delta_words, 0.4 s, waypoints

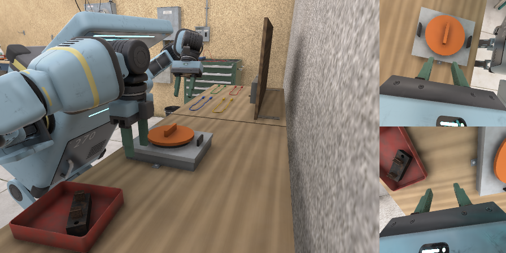R -129 241 501, 1 100 0, 35 -1 94, 52. L -25 187 838, -16 87 -46, -94 1 35, 44. Base. Camera 371, 0 36 93, 100 0 0

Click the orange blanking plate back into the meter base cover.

done
